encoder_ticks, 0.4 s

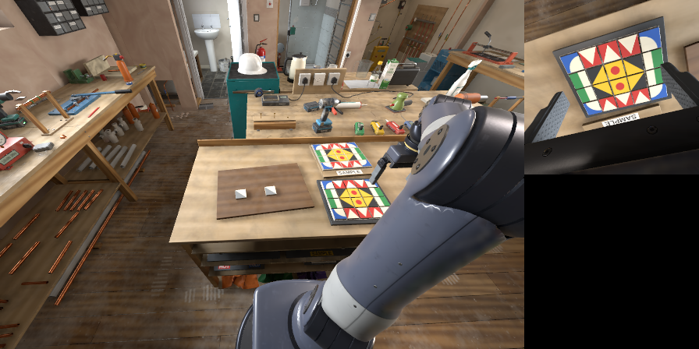R joints 37 20 78 0 81 -40, 400 -260 250, 0 0 -100, -4 100 0, 110. Torso joints 508. Base. Camera 21 152 674, 69 -1 -72, -1 -100 0
2473,2280,2940,2048,2967,1597,110,508,0,0,2048

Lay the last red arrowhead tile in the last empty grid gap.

done
